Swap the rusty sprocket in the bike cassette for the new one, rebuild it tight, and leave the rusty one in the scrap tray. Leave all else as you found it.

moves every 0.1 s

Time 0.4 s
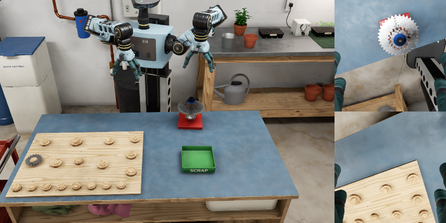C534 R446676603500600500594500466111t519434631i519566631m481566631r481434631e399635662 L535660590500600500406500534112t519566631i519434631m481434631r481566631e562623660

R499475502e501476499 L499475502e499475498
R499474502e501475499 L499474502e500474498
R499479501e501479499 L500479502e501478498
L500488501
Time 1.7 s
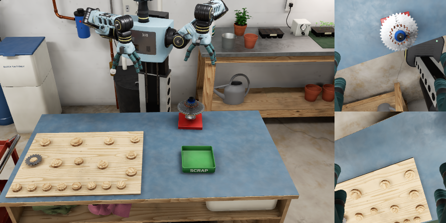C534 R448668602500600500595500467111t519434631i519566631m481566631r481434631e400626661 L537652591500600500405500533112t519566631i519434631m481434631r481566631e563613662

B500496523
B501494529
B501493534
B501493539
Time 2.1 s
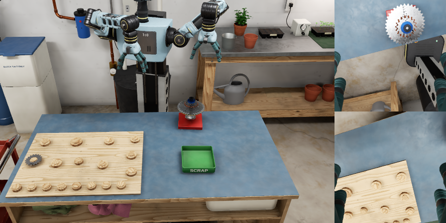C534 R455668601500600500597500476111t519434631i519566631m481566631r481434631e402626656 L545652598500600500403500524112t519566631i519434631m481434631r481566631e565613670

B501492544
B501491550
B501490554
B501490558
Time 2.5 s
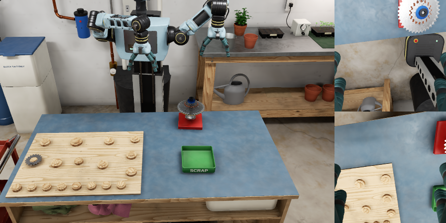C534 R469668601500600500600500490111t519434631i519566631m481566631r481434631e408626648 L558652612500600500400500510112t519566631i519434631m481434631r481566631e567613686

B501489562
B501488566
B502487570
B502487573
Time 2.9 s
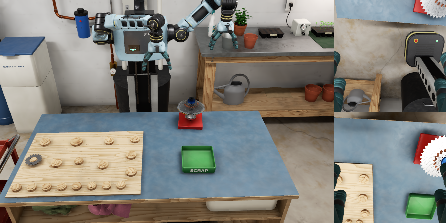C534 R487668605500600500599500510111t519434631i519566631m481566631r481434631e418626638 L572652633500600500401500489112t519566631i519434631m481434631r481566631e566613708

B502486575
B502486578
B502485580
B502485582
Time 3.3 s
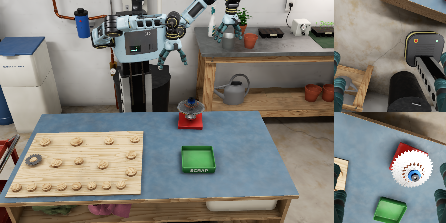C534 R506668613500600500594500534111t519434631i519566631m481566631r481434631e432626629 L582652661500600500406500466112t519566631i519434631m481434631r481566631e559613732

B502485583
B502485584
B502484584
B502484584
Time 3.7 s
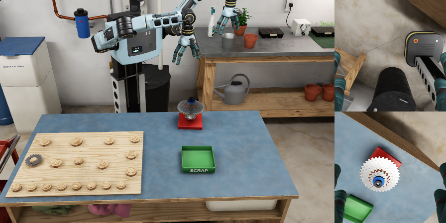C534 R524668628500600500582500557111t519434631i519566631m481566631r481434631e449626624 L586652693500600500418500443112t519566631i519434631m481434631r481566631e545613756

B502485584
B502485584
B502485583
B502485581
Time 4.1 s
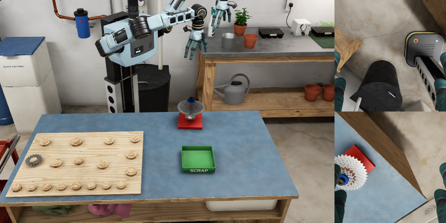C534 R538668646500600500565500576111t519434631i519566631m481566631r481434631e466626623 L581652725500600500435500424112t519566631i519434631m481434631r481566631e525613775

B502486579
B502486577
B502486574
B502487571
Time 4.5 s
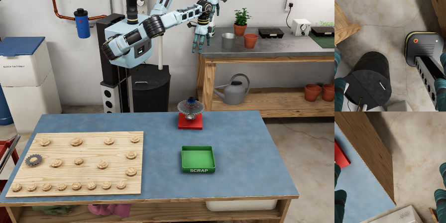C534 R547668666500600500545500589111t519434631i519566631m481566631r481434631e482626626 L570652752500600500455500411112t519566631i519434631m481434631r481566631e504613788

B502488568
B502488565
B501489561
B501490556
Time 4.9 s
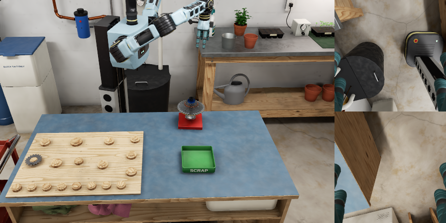C534 R550668683500600500527500596111t519434631i519566631m481566631r481434631e495626632 L556652773500600500473500404112t519566631i519434631m481434631r481566631e484613794

B501491551
B501491547
B501492542
B501493537
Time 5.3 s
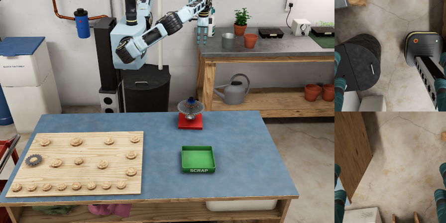C534 R550668696500600500512500599111t519434631i519566631m481566631r481434631e503626637 L542652786500600500488500401112t519566631i519434631m481434631r481566631e468613797

B500494532
B500495527
B500496521
B501498515
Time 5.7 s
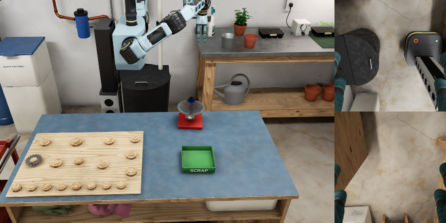C534 R549668704500600500504500600111t519434631i519566631m481566631r481434631e507626641 L534652792500600500496500400112t519566631i519434631m481434631r481566631e459613797

B500499509
R499500499
hold
hold
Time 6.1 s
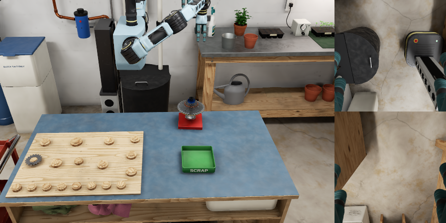C534 R549668706500600500502500600111t519434631i519566631m481566631r481434631e508626642 L532652793500600500498500400112t519566631i519434631m481434631r481566631e457613797

hold
hold
hold
R499500498
R499500494501500501500
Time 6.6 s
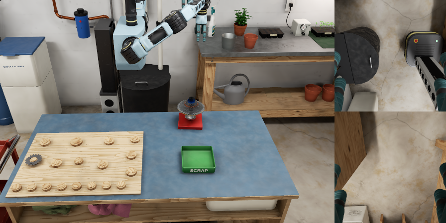C534 R549668705500600500502500600111t519434631i519566631m481566631r481434631e508626642 L532652793500600500498500400112t519566631i519434631m481434631r481566631e457613797

R501500486502499502500
R503501475503499504500e508508477
R505503463505499506500e511513465
R506505452506499507500e512518453
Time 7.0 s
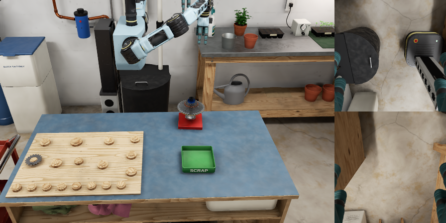C534 R550668697495600504501496600111t519434631i519566631m481566631r481434631e510628634 L532652793500600500498500400112t519566631i519434631m481434631r481566631e457614797

R507507441507499507500e510522444
R505509431508499506500e506528435
R502512422508499505500e498534428
R499515414508500503500e489537424
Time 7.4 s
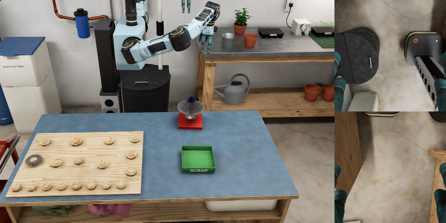C534 R552672674488598514500486599111t519434631i519566631m481566631r481434631e512636612 L532652793500600500498500400112t519566631i519434631m481434631r481566631e457613797

R494518407506502501500e478541422
R487521403504504499500e467541424
R480523401501506498500e456538429
R473523403498507497500e447535436
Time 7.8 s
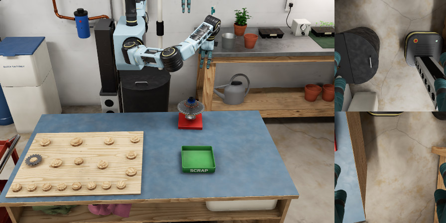C534 R548679641491598520505480598111t519434631i519566631m481566631r481434631e501650585 L532652793500600500498500400112t519566631i519434631m481434631r481566631e457614797

R467521408495508496500e441529445
R463519416492508496500e439522455
R461516425490508496500e440515465
R461513436489507497500e444509474
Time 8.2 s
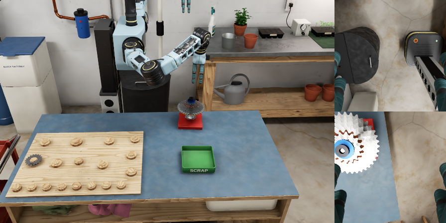C534 R535686613498599513514488598111t519434631i519566631m481566631r481434631e479659568 L532652793500600500498500400112t519566631i519434631m481434631r481566631e457614797

R463509447489507498500e451506481
R468506459490505499500
R476504471491504500500
R485502483
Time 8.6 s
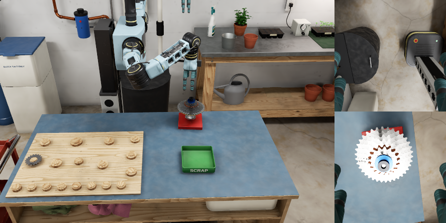C534 R525688599501600502519498598111t519434631i519566631m481566631r481434631e464660563 L532652793500600500498500400112t519566631i519434631m481434631r481566631e458614797

R492501492
hold
hold
hold
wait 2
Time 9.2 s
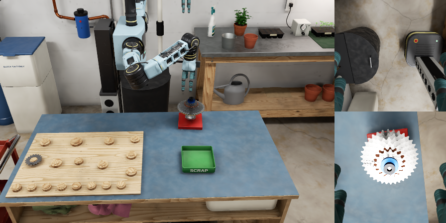C534 R524688598500600500520500598111t519434631i519566631m481566631r481434631e462660563 L532652793500600500498500400112t519566631i519434631m481434631r481566631e458614797

R498499500
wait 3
R503508499t500507500i500493500m500493500r500507500
R509518498499500500500t500512500i500488500m500488500r500512500
R517533496t500511500i500489500m500489500r500511500
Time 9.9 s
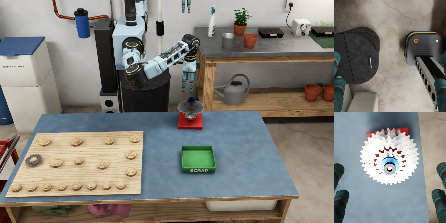C534 R525690598500600500520500598102t519441632i519560632m481560632r481440632e462660563 L532652793500600500498500400112t519566631i519434631m481434631r481566631e458614797

R523543495t500511499i500489499m500489499r500511499
R521540495t500511500i500489500m500489500r500511500
R515531496500501499500t500511500i500489500m500489500r500511500
R508517498t500512500i500488500m500488500r500512500
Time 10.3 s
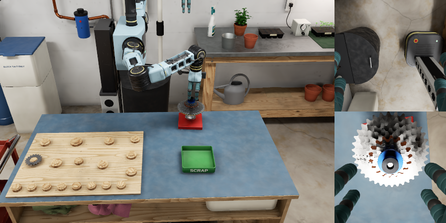C534 R532704596499600500520501598075t519455631i519546631m481546631r481454631e465663563 L533652793500600500498500400112t519566631i519434631m481434631r481566631e458614797

Rt500512500i500489500m500489500r500511500
Rt500510500i500489500m500489500r500511500
Rt500505500i500495500m500495500r500505500
Rt500503500i500495500m500495500r500505500
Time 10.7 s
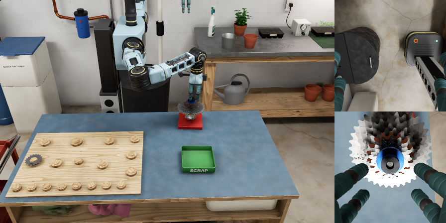C534 R533705596500600500521500598051t519468631i519535631m481535631r481465631e465663563 L532652793500600500498500400112t519566631i519434631m481434631r481566631e458614797

Rt500503499i500495499m500495499r500505499
R499503500t500505500i500495500m500495500r500505500
R500509500t500505500i500495500m500495500r500505500
R500513500500499500500t500504500i500495500m500495500r500505500
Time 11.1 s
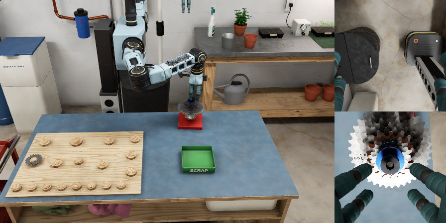C534 R533707596500600500521500598041t519472631i519530631m481530631r481470631e465663563 L532652793500600500498500400112t519566631i519434631m481434631r481566631e458614797

R499513500t500505500i500495500m500495500r500505500
R499509500t500505500i500495500m500495500r500505500
Rt500505500i500495500m500495500r500505500
Rt500505500i500495500m500495500r500505500
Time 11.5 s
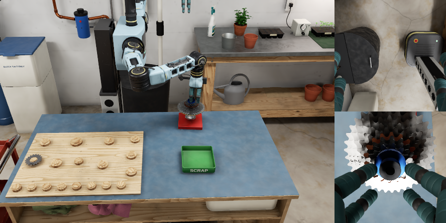C534 R533710596500600500520500598029t519478631i519524631m481524631r481476631e465664563 L532652793500600500498500400112t519566631i519434631m481434631r481566631e458614797

Rt500505500i500495500m500495500r500505500
Rt500505500i500495500m500495500r500505500
Rt500499500i500495500m500495500r500505500
Rt500499500i500499500m500495500r500505500
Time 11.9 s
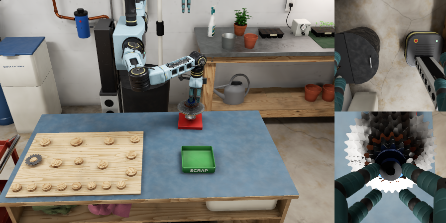C534 R533710596500600500520500598022t519481631i519520631m481518631r481482631e465664563 L532652793500600500498500400112t519566631i519434631m481434631r481566631e458614797

Rm500495500r500505500
Rm500495500r500505500
Rm500495500r500505500
Rm500495500r500505500
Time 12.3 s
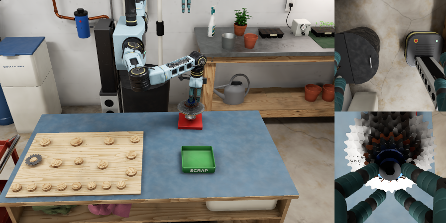C534 R533710596500600500520500598023t519480631i519520631m481512631r481488631e465664563 L532652793500600500498500400112t519566631i519434631m481434631r481566631e458614797

Rm500495500r500505500
Rm500495500r500505500
Rm500495500r500505500
Rt500512496i500483494m500485493r500515493
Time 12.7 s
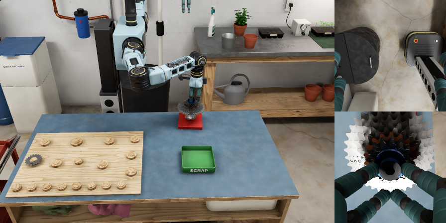C534 R533710596500600500520500598023t519480631i519520631m481507631r481493631e465664563 L532652793500600500498500400112t519566631i519434631m481434631r481566631e458614797

Rt500525488i500464480m500468477r500532477
Rt500534479i500452462m500458458r500542458
Rt500534478i500452460m500458457r500542457
Ri500452460
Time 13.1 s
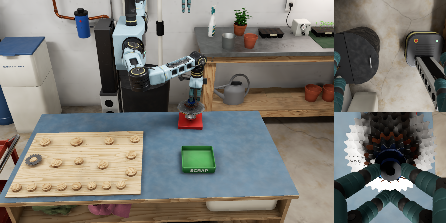C534 R533710596500600500520500598017t519484630i519517631m481504630r481496630e465664563 L532652793500600500498500400112t519566631i519434631m481434631r481566631e458614797

hold
Rt500533480
R499497501
R499494501
R499491501
R499488501
R498485501
